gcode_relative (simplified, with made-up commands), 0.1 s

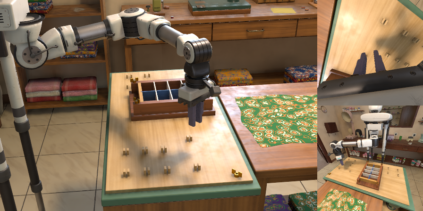R 753 -221 128, -1 1 -100, -75 -66 0, 20. Base. Camera 572 -1279 743, 6 88 -46, 100 -8 -2

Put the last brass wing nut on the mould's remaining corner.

G91 G1 X18.3 Y-24.1 Z-0.6 A-0.3 B0.0 C0.7 S20.4
